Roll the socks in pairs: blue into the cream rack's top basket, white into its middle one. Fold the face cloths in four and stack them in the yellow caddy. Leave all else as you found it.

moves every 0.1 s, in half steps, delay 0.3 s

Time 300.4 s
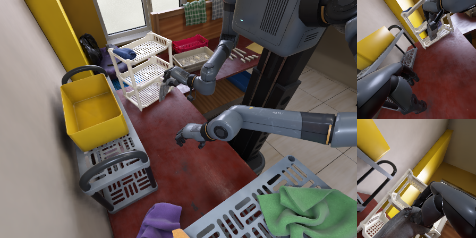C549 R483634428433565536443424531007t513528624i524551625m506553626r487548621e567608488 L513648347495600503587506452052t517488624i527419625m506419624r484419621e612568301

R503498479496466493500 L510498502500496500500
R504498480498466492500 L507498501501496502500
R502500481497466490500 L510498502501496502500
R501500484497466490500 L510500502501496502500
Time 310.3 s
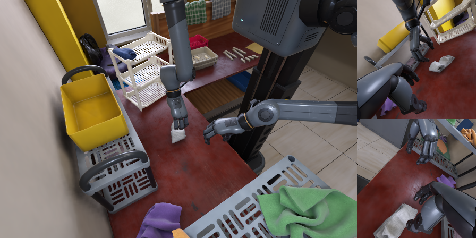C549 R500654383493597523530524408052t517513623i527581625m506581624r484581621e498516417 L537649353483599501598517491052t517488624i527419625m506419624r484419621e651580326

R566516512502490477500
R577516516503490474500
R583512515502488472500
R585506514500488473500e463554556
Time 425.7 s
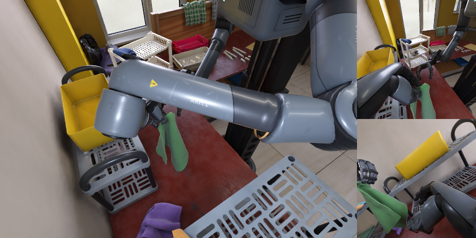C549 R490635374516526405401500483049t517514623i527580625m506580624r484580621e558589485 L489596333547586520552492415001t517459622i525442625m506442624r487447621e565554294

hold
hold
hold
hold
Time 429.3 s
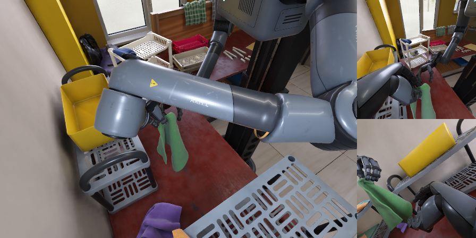C549 R492636367520523405402500479039t517519623i526575625m506575624r485574621e555591481 L489596333547586520552492415001t517459622i525442624m506442624r487447621e565554294

R505502487i500501500
hold
hold
hold
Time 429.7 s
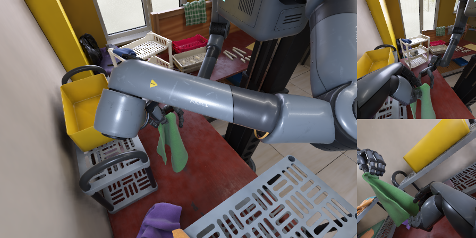C549 R494637359527521406404500473035t517521623i526573625m506574624r485574621e550593477 L489596332547586520552492415001t517459622i525442624m506442624r487447621e565554294

hold
hold
hold
hold
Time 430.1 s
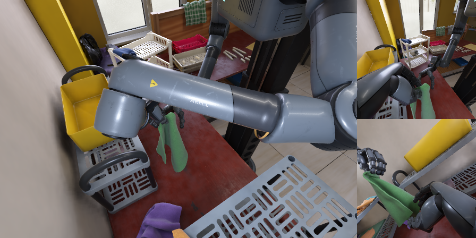C549 R494637358527521406404500473038t517519623i526574625m506574624r485574621e550593477 L489596333547586520552492415001t517459622i525442624m506442624r487447621e565554294

hold
hold
hold
hold
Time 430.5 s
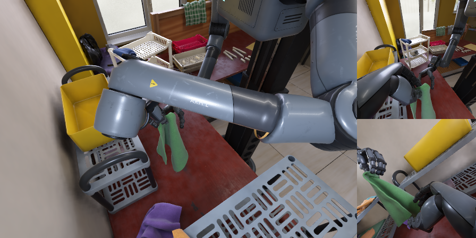C549 R494637358527521406404500473038t517519623i526574625m506574624r485574621e550593477 L489596333547586520552492415001t517459622i525442624m506442624r487447621e565554294

hold
R503498492
R505496484
R511496477
R514496471
R514496473
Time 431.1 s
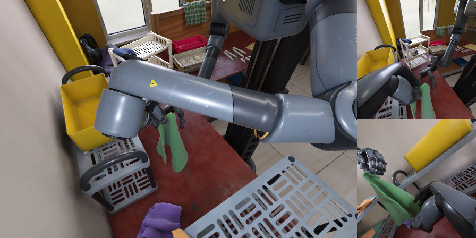C549 R494637358527521406404500473038t517519623i526574625m506574624r485574621e550593476 L489596333547586520552492415001t517459622i525442624m506442624r487447621e565554294

R508496480
hold
R501500497
R500500500
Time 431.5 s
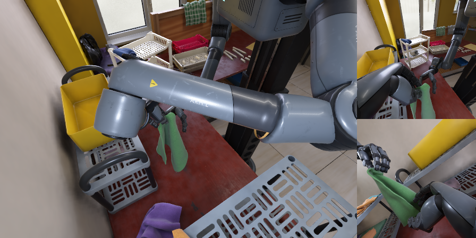C549 R497636352527521406404500473038t517519623i526574625m506574624r485574621e552593471 L489596332547586520552492415001t517459622i525442624m506442624r487447621e565554294

hold
hold
hold
hold
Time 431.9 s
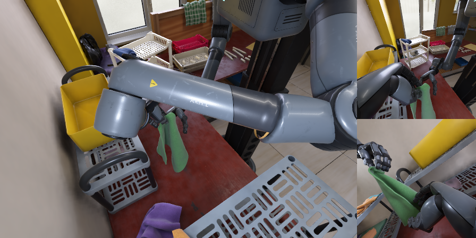C549 R497636351527521406404500473038t517519623i526574625m506574624r485574621e552593471 L489596333547586520552491415001t517459622i525442624m506442624r487447621e565554294

hold
hold
hold
hold
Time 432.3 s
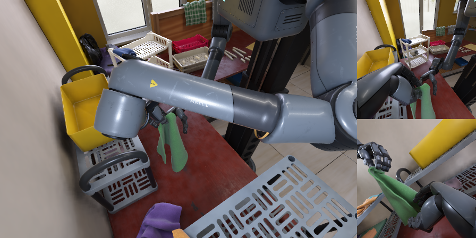C549 R497636351527521406404500473038t517519623i526574625m506574624r485574621e552593471 L489596332547586520552492415001t517459622i525442624m506442624r487447621e565554294

hold
hold
hold
hold
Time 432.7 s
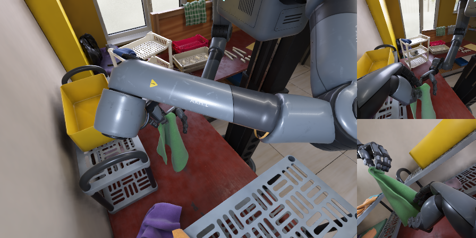C549 R497636351527521406404500473038t517519623i526574625m506574624r485574621e552593471 L489596333547586520552492415001t517459622i525442624m506442624r487447621e565554294

hold
hold
R500502496
R500504487
R501506479
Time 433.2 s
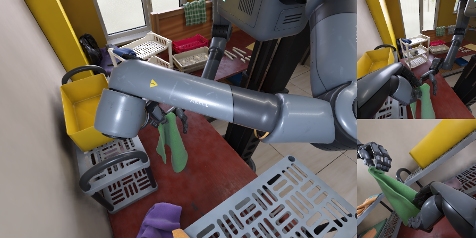C549 R497636351527521406404500473038t517519623i526574625m506574624r485574621e552593471 L489596333547586520552492415001t517459622i525442624m506442624r487447621e565554294

R501510475
R500508478
R500504482
hold
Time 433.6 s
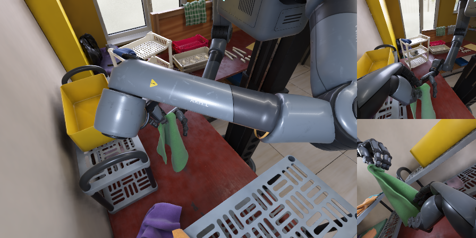C549 R498638347527521406404500473038t517519623i526574625m506574624r485574621e552593467 L489596333547586520552492415001t517459622i525442624m506442624r487447621e565554294

hold
hold
hold
hold
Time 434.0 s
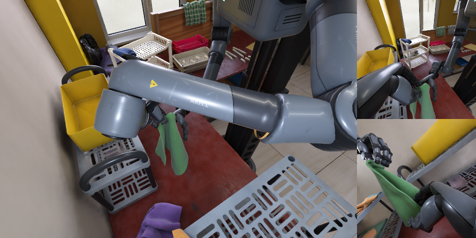C549 R498638345527521406404500473038t517519623i526574625m506574624r485574621e551594464 L489596332547586520552492415001t517459622i525442624m506442624r487447621e565554294

hold
hold
hold
hold
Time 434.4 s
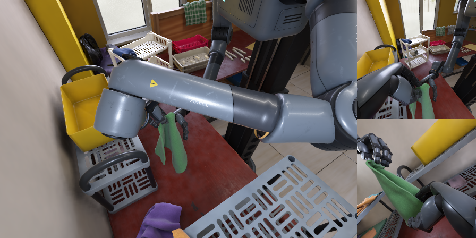C549 R498638345527521406404500473038t517519623i526574625m506574624r485574621e551594464 L489596332547586520552492415001t517459622i525442624m506442624r487447621e565554294

hold
hold
hold
hold
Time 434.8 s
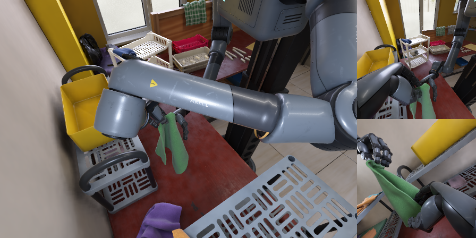C549 R498638345527521406404500473038t517519623i526574625m506574624r485574621e551594464 L489596333547586520552492415001t517459622i525442624m506442624r487447621e565554294

hold
hold
hold
hold
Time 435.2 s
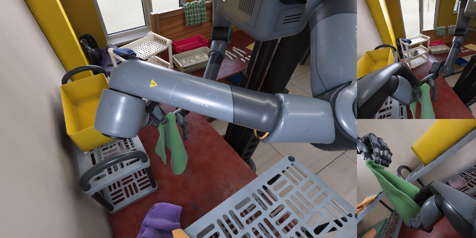C549 R498638345527521406404500473038t517519623i526574625m506574624r485574621e551594464 L489596333547586520552492415001t517459622i525442624m506442624r487447621e565554294

hold
hold
hold
hold
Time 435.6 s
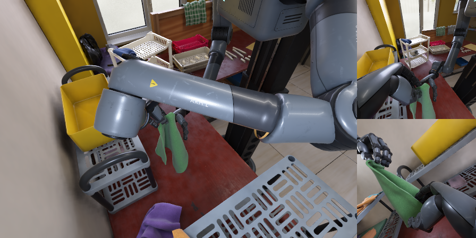C549 R498638345527521406404500473038t517519623i526574625m506574624r485574621e551594464 L489596333547586520552492415001t517459622i525442624m506442624r487447621e565554294

hold
hold
hold
hold
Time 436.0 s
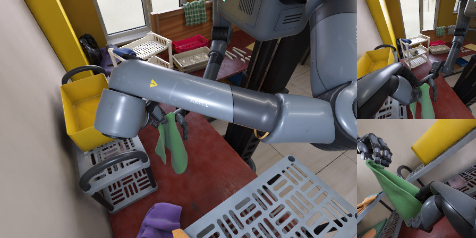C549 R498638345527521406404500473038t517519623i526574625m506574624r485574621e551594464 L489596333547586520552492415001t517459622i525442624m506442624r487447621e565554294

hold
hold
hold
R499502498t500503500i500496500m500496500r500496500
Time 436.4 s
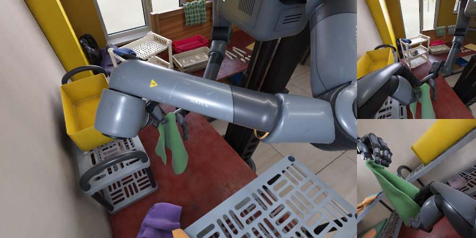C549 R498638345527521406404500473038t517519623i526574625m506574624r485574621e551594464 L489596333547586520552492415001t517459622i525442624m506442624r487447621e565554294

Rt500504500i500495500m500495500r500495500
R497500499t500504500i500495500r500495500
R497500499t500504500i500495500m500495500r500495500
R497500499t500503500i500495500m500495500r500495500
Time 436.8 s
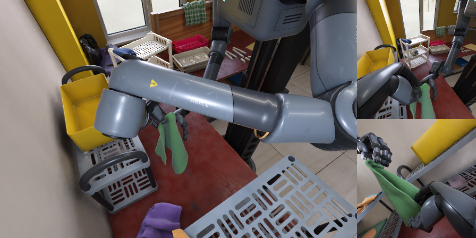C549 R498638345527521406404500473035t517520623i526572625m506572624r485573621e551594464 L489596333547586520552492415001t517459622i525442624m506442624r487447621e565554294

R498500496t500503500i500495500m500495500r500495500
R498500496t500503500i500495500m500495500r500495500
R497500499t500504500i500495500m500495500r500495500
R497500499t500504500i500495500m500495500r500495500
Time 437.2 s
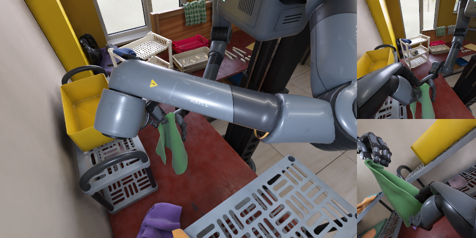C549 R497639344527521406404500473024t517525623i525565625m506565624r486566621e551594463 L489596333547586520552492415001t517459622i525442624m506442624r487447621e565554294

R497500499t500504500i499495500m500495500r500495500
R498500496t500504500i499495500m500495500r500495500
R498500496t500504500i499494500m500495500r500495500
Rt500504500i499494500m500495500r500495500
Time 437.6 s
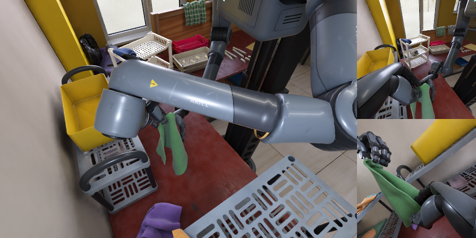C549 R497639344527521406404500473015t517529623i525560625m506560625r486560621e550594463 L489596333547586520552492415001t517459622i525442624m506442624r487447621e565554294

R497502499t500504500i499494500m500495500r500495500
Rt500504500i499494499m500495500r500495500
Rt500505500i500494499m500495500r500494500
Rt500506500m500495500
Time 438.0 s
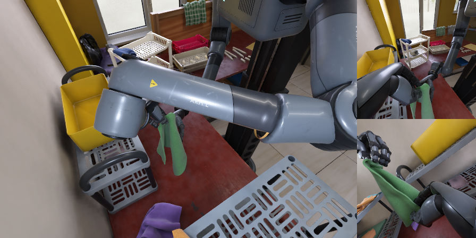C549 R496639343527521406404500473004t517533623i524554625m506554625r487554621e550594462 L489596332547586520552492415001t517459622i525442624m506442624r487447621e565554294

Rt500507500
Rt501507499i500496499m500497499
Rt501513496i499493497m500495497
Rt502518494i499490496m500494496
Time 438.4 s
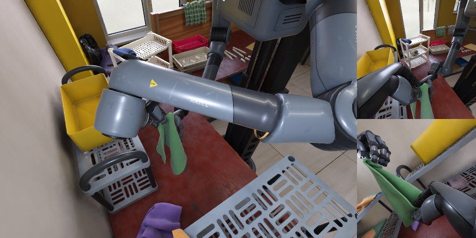C549 R496639343527521406404500473000t516534625i524550625m506550626r487548621e549594462 L489596333547586520552492415001t517459622i525442624m506442624r487447621e565554294

Rt502519494
hold
hold
hold
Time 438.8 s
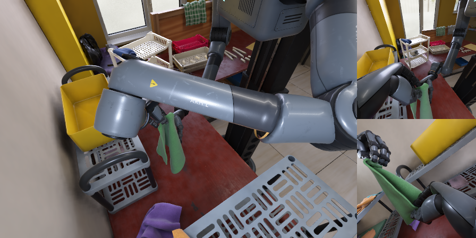C549 R496639343527521406404500473000t516535625i524550625m506550626r487548621e550594462 L489596333547586520552492415001t517459622i525442624m506442624r487447621e565554294

hold
hold
hold
hold
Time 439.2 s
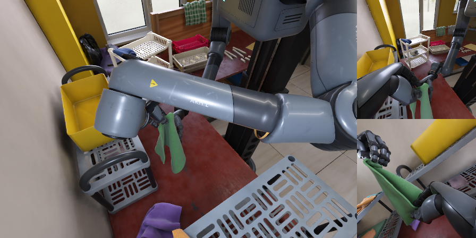C549 R496639343527521406404500473000t516536625i524550625m506550626r487548621e550594462 L489596333547586520552492415001t517460622i525442624m506442624r487447621e565554294

hold
hold
hold
hold
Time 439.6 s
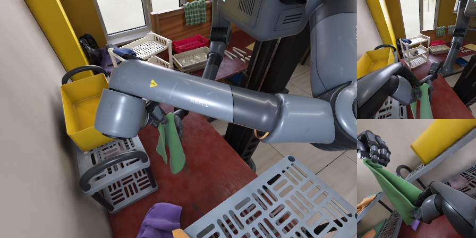C549 R496639343527521406404500473000t516536625i524550625m506550626r487548621e550594462 L489596333547586520552492415001t517460622i525442624m506442624r487447621e565554294

hold
hold
hold
hold
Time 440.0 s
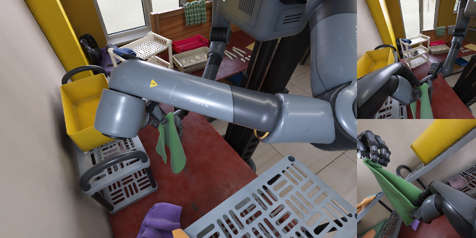C549 R496639343527521406404500473000t516536625i524550625m506550626r487548621e550594462 L489596333547586520552492415001t517460622i525442624m506442624r487447621e565554294

hold
R496496511505500502500 L502504499500496500500
R492492524511498504500 L504508500502490499500
R487488538519496506500 L505512502504484500500
R485484546524496508500m500493497 L504514503506478499500
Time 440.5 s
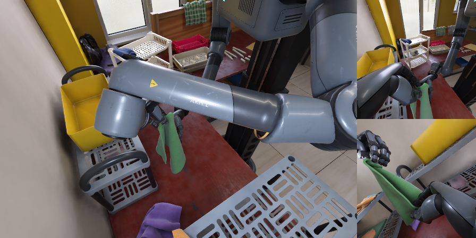C549 R496639343527522406404500473000t516536625i524550625m506550626r487548621e550594462 L489596333546586520553492415001t517460622i525442624m506442624r487447621e565554294

R482480549525496510500 L506514504506476499500
R484480548526494512500 L506516504506478499500
R484482544526494512500e464488558 L506516504506478499500
R485482541526496512500e459486553 L506516504506478499500
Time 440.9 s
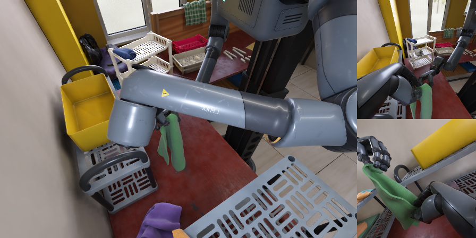C549 R492636353527539412405499470000t516535625i524550625m506550626r487548621e548593474 L490599333543585531565494424001t517459622i525442625m506442624r487447621e571555294

R485482541526496512500e460484551 L506516504507478501500
R486482540524494513500 L505516506505478502500
R486482536524494513500 L506518508505478502500
R489482532524496513500 L508516507505478502500
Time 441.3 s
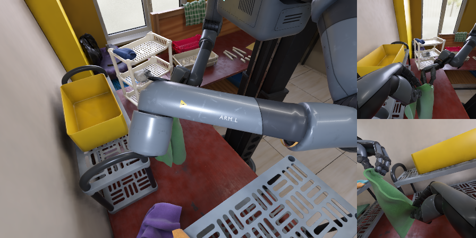C549 R489633362526556421406497467000t516535625i524550625m506550626r487548621e542591484 L490602334538583540575497434001t517459622i525442625m506442624r487447621e577556294

R488480530524496513500 L508516507505478502500e534496501
R490482529525496514500 L508518507503478501500e534496501
R490480529525496514500 L507518510503478501500
R491480527525496514500 L506516513504478503500
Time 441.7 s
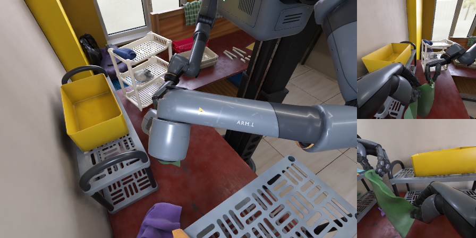C549 R486629371521573435408494462000t516536625i524550625m506550626r487548621e532586494 L492606336529582550586501449001t517459622i525442625m506442624r487447621e586557295

R491480527525496514500 L506516513504478503500
R491482527523496515500 L507516514504480503500
R492480524523496515500 L505516515504480503500
R493480521523498515500 L505516515504478503500
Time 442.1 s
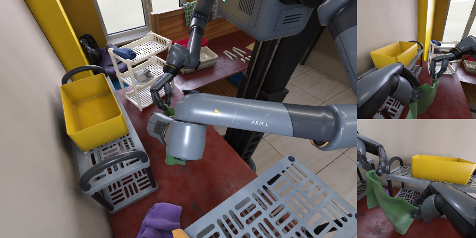C549 R484626377515585449409491459000t516536625i524550625m506550626r487548621e527584497 L493610339520581555593503462001t517459622i525442625m506441624r487447621e591557296

R495480521524498517500e477490503 L506518517504478503500
R495482521522498518500 L507518519502480504500
R494480519522498518500 L505518520502480504500
R495482516521498516500 L505516520502480504500
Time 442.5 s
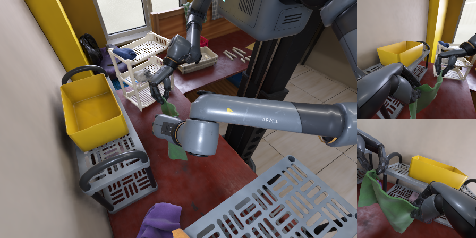C549 R482622383503594467412487455000t516536625i524550625m506550626r487548621e521581499 L493614342508579560598506479001t516459622i525442625m506441624r487447621e600558299

R496484511518498514500 L506514517502482504500
R499488507512498512500 L504508512501488502500
L502504508
R501498502503500501500 L499502503500498500500
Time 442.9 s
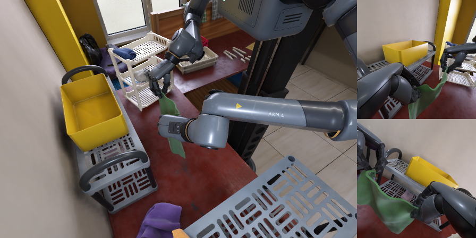C549 R480618387493598480414484452000t516536625i524550625m506550626r487548621e519581499 L494617346499579562599508492001t516459622i525442625m506441624r487447621e604559302

hold
L500500500
hold
R500500500
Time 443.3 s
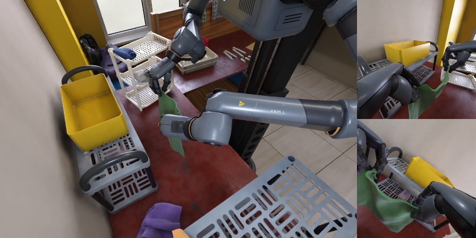C549 R480617388489598484415483451000t516536625i524550625m506550626r487548621e518581498 L494618347496578562600509496001t516459622i525442625m506441624r487447621e606561304

hold
hold
hold
hold
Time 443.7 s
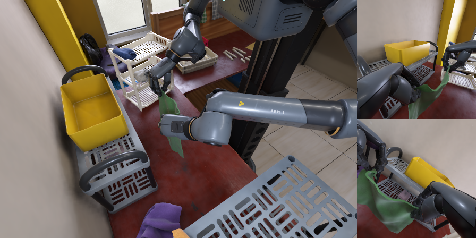C549 R480617388489598484415483451000t516536625i524550625m506550626r487548621e518581498 L494617347496578562600509496001t516459622i525442625m506441625r487447621e607561304

hold
hold
hold
hold
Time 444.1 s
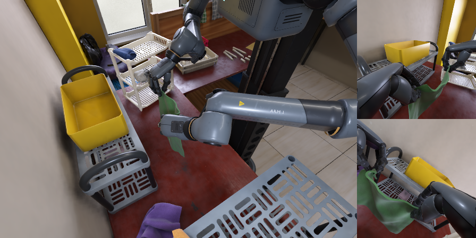C549 R480617388489598484415483451000t516536625i524550625m506550626r487548621e518581498 L494617347496578562600509496001t516459622i525442625m506441625r487447621e607561304

L503500501
R508500503 L508500503
R517500507 L516500505
R526500512501500497500 L528502506499500498500
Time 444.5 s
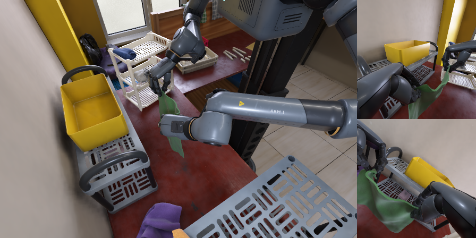C549 R480617388489598484415483451000t516536625i524550625m506550626r487548621e518581498 L494617347496578562600509496001t516459622i525442625m506441625r487447621e607561304

R534502514 L536504509
R537504515501500497500e514496515 L538508513501500497500
R535504516 L535512512501500497500
R529508514504500498500 L531518509501500497500
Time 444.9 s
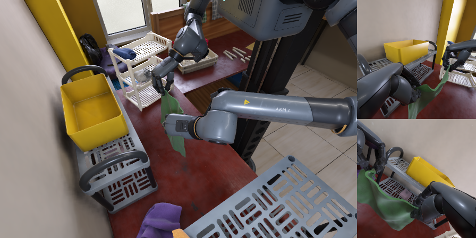C549 R484617390490598484414484451000t516536625i524550625m506550626r487548621e520581499 L499618348496579562600508496001t516459622i525442625m506441625r487447621e609559304

R524512513 L526524507
R514520506501500497500 L516532505499500498500
R504528503 L505538502496500497500
R497536499 L497538499496500500500
